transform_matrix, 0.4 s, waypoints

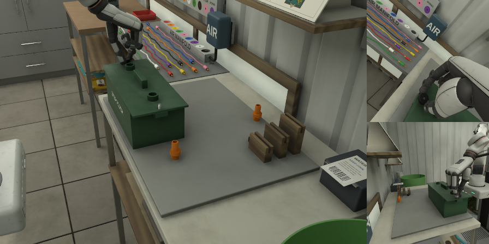R 540 391 162, 0 0 -100, 99 14 0, 1, tips 6 51 177, 36 85 179, 9 63 99, -14 59 88, -31 58 79. Base. Camera 321 -763 612, 30 80 -52, 94 -35 0
matrix: -0.138 0.990 -0.001 0.540 0.990 0.138 -0.003 0.391 -0.003 -0.001 -1.000 0.162; gripper: 0.001; thumb: 0.006 0.051 0.177; index: 0.036 0.085 0.179; middle: 0.009 0.063 0.099; ring: -0.014 0.059 0.088; little: -0.031 0.058 0.079
base: 0.000 0.000 0.000

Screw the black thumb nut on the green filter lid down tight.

matrix: -0.137 0.991 -0.003 0.539 0.991 0.137 -0.004 0.390 -0.004 -0.003 -1.000 0.162; gripper: 0.000; thumb: 0.022 0.056 0.173; index: 0.025 0.078 0.175; ring: -0.014 0.059 0.089; little: -0.030 0.058 0.079
